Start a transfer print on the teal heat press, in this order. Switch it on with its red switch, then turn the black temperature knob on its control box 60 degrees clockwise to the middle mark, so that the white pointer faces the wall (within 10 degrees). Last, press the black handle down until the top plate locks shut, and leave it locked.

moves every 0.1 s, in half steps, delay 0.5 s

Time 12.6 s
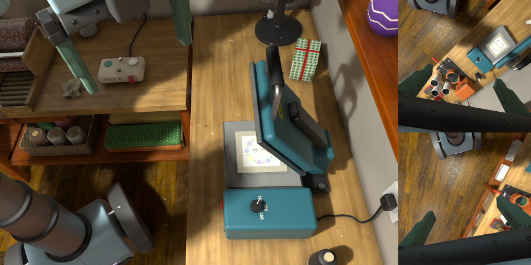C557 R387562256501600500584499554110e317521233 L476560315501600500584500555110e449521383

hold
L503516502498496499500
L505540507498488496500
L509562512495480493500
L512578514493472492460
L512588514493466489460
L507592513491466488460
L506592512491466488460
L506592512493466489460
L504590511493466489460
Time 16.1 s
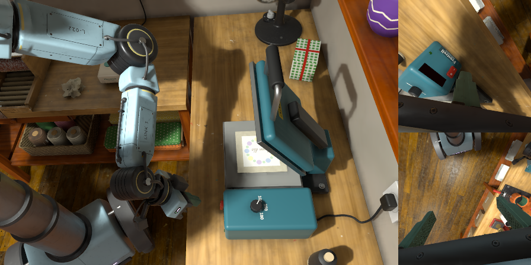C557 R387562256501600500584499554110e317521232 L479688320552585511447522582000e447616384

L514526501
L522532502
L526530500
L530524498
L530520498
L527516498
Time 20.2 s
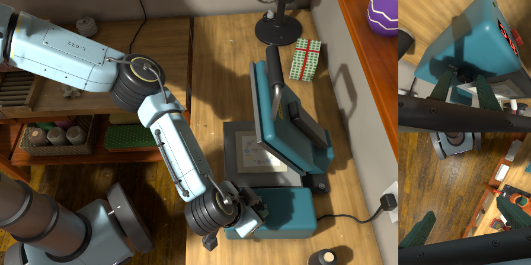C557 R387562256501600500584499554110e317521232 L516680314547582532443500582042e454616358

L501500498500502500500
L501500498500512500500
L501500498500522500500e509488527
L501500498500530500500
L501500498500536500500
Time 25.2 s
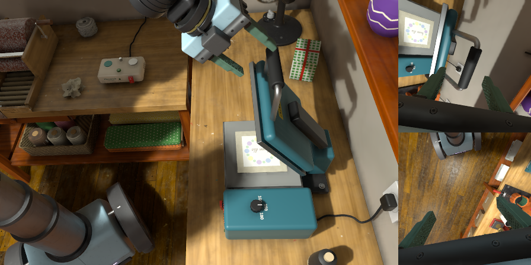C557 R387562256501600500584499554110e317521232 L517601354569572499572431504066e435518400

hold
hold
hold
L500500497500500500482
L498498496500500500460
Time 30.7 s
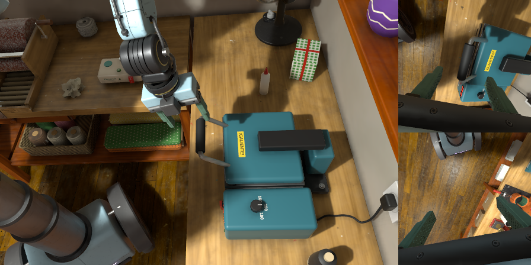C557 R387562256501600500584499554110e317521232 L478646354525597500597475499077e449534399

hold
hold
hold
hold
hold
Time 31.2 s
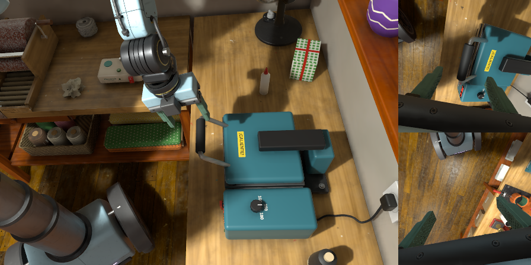C557 R387562256501600500584499554110e317521232 L478646354525597500597475499077e449534399

hold
hold
hold
hold
hold
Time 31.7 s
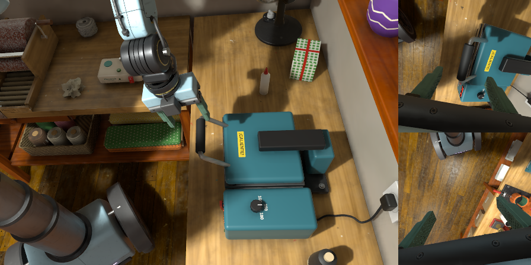C557 R387562256501600500584499554110e317521232 L478646354525597500597475499077e449534399

hold
hold
hold
hold
hold
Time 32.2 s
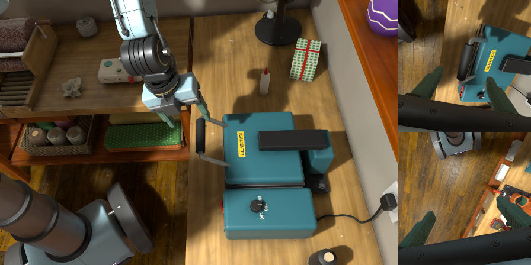C557 R387562256501600500584499554110e317521232 L478646354525597500597475499077e449534399

done
